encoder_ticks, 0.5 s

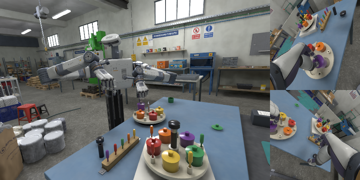R joints 89 65 -70 121 80 -75 33, 500 -221 237, 0 0 -100, 91 42 0, 47, tips 15 4 124, 15 89 125, 6 43 74, -10 40 66, -22 39 60. L joints 72 28 -76 128 43 -96 75, 449 15 121, 1 1 -100, -97 26 0, 4, tips 15 -32 124, 16 -57 126, 7 -45 63, -10 -43 56, -22 -42 51. Torso joints 694. Base. Camera 1217 -420 416, -87 44 -23, 47 88 -5
3064,2788,1249,3430,2958,1196,2419,47,15,4,124,15,89,125,6,43,74,-10,40,66,-22,39,60,2870,2367,1180,3500,2542,954,2899,4,15,-32,124,16,-57,126,7,-45,63,-10,-43,56,-22,-42,51,694,0,0,2048

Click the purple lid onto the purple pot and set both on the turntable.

3064,2789,1249,3431,2958,1196,2419,47,15,4,124,15,89,125,6,43,74,-10,40,66,-21,39,60,2853,2364,1164,3495,2518,968,2902,0,17,-46,120,18,-44,121,7,-45,64,-10,-43,57,-21,-42,51,694,0,0,2048
